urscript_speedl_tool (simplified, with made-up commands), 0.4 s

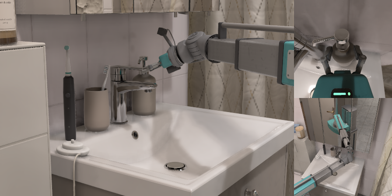R -1 205 1463, -83 43 36, 40 1 91, 53. Camera 353, 0 20 98, 100 0 0

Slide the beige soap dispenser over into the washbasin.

speedl(in_tool([0.010, 0.001, 0.023, 0.00, 0.00, 0.00]), a=5)
rq_move(63)
